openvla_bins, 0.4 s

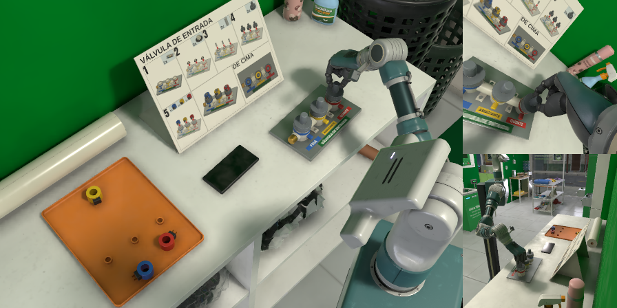R 299 -199 1524, -3 56 83, -69 -61 39, 0, tips 5 37 124, 25 58 126, 7 45 69, -10 42 62, -22 41 56. Base. Camera 2127, 1 -58 -81

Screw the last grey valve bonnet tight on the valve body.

128 128 128 128 128 128 0 130 129 127 125 127 128 128 128 128 128 128 128 128 128 128 128 128 128
